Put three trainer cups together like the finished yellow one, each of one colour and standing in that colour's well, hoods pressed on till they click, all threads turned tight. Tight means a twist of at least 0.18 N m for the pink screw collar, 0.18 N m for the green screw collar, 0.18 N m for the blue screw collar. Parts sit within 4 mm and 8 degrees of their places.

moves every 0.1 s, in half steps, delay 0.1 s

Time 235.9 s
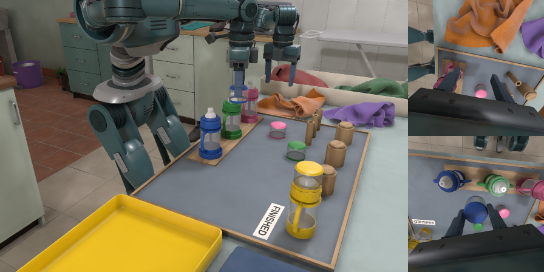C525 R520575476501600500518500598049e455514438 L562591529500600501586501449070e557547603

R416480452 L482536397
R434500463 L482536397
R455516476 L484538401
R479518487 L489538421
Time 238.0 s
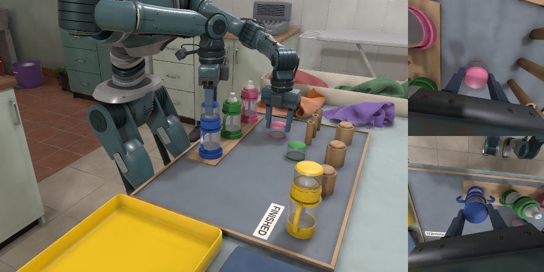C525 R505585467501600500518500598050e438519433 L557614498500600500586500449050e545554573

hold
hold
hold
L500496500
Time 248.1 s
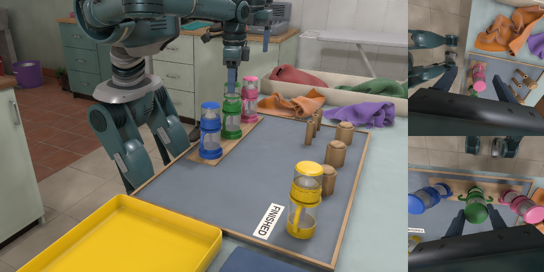C525 R521582498500600500518500598050e469514445 L542563551500600500586500449080e558524623

R500516500
R500512500
R500510500
hold
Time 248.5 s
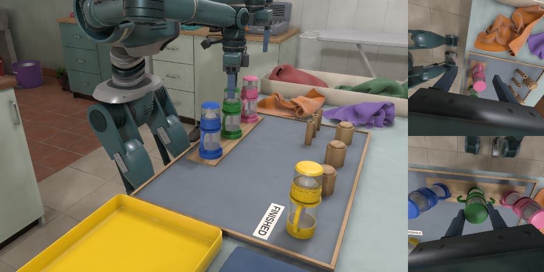C525 R521584498500600500518500598050e469515445 L542563551500600500586500449080e558524623

R500504500500500500514
hold
hold
hold
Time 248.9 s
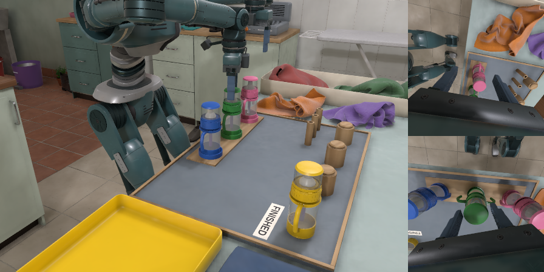C525 R521585498500600500518500598064e469516445 L542564551500600500586500449080e558524623

R500498500
R500488500
R500476500
R500470500
R500470500
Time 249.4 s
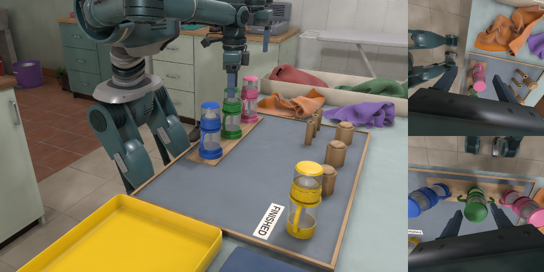C525 R521582498500600500518500598064e469514445 L542564551500600500586500449080e558524623

R500480500
hold
hold
R500500500500500500462
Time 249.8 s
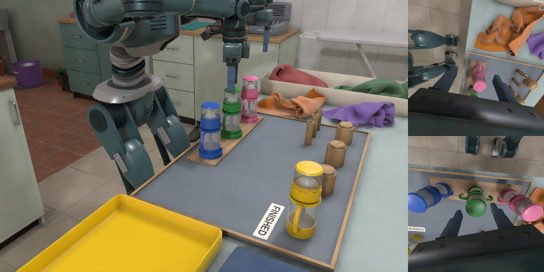C525 R521578498500600500518500598064e468513445 L542564551500600500586500449080e558524623

hold
hold
hold
hold
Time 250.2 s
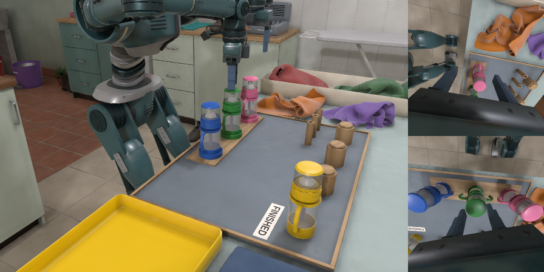C525 R521578498500600500518500598037e468513445 L542564551500600500586500449080e558524623

hold
hold
hold
R500502500
R500508500
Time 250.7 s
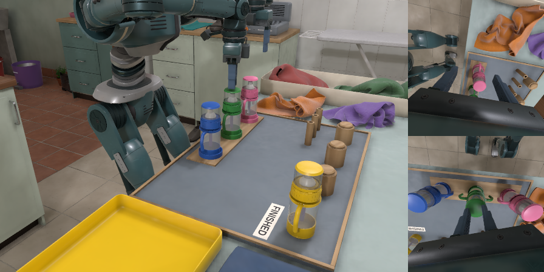C525 R521578498500600500518500598026e468513445 L542564551500600500586500449080e558524623

R500514500
R500518500
R500522500
R498530498
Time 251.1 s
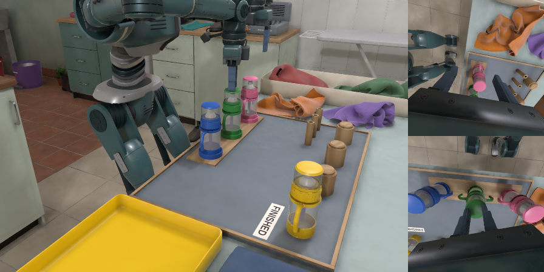C525 R521580498501600500518500598026e469514445 L541563551500600500586500449080e558524623

R498538498
R498540500
R498542500
hold
R498538500
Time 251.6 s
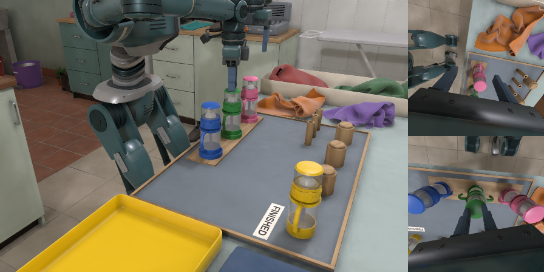C525 R521580498502600499518501598026e468514445 L541563551500600500586500449080e558524623

R498520500
R498496500
R500456500e492470502
R500418500
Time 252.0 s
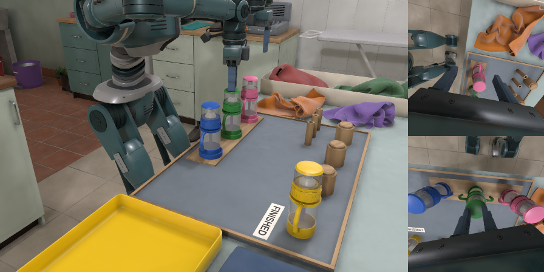C525 R521576498500600500518500598026e468511445 L542564551500600500586500449080e558524623

R500418500
R500444500500500500540
R500470500500500500540
R500490500500500502540
